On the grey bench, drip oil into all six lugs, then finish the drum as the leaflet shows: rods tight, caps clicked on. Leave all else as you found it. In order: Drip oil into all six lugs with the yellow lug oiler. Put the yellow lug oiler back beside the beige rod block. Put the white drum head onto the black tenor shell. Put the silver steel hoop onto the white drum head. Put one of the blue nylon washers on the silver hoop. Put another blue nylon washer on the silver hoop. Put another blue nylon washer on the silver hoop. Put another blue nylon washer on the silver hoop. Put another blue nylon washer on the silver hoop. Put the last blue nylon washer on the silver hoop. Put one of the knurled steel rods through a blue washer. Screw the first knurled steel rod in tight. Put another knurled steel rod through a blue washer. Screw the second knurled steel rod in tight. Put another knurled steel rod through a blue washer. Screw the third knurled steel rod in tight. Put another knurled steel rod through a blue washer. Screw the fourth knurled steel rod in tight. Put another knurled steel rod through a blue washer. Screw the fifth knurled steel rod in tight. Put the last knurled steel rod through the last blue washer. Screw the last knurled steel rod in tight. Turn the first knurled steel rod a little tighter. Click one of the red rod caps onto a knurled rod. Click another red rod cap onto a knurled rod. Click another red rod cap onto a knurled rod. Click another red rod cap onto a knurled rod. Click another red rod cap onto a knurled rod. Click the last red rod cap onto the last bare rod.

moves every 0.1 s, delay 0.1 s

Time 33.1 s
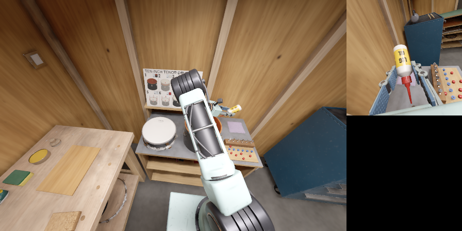C546 R599641397591537519520501402042e511551330

R505484498484499509500
R518490492479505519500
R530502488477511527500
R533509489487518536500
R528512489501526541500
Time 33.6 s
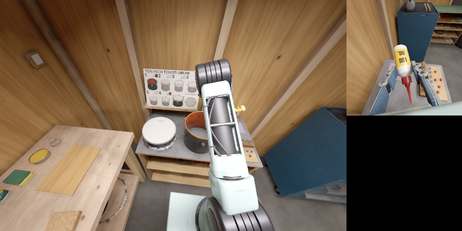C545 R605638395579562499517477404042e532542328

R522511491512531541500
R518511493518533540500
R515509495521533539500
R515508495522534539500
R515506496522534539500
